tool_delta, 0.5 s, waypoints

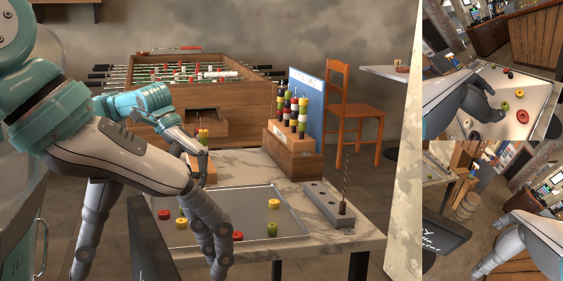R -56 216 319, 0 100 0, 100 0 9, 96, tips 15 -12 123, 21 106 124, 4 106 125. L -58 386 855, -10 93 -36, -96 0 27, 25, tips 15 -19 124, 15 -75 126, 6 -43 74. Base. Camera 447, 0 31 95, 100 1 0

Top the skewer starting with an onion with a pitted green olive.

R500500500 L500499512500500501498t500497500i500504500m500500500
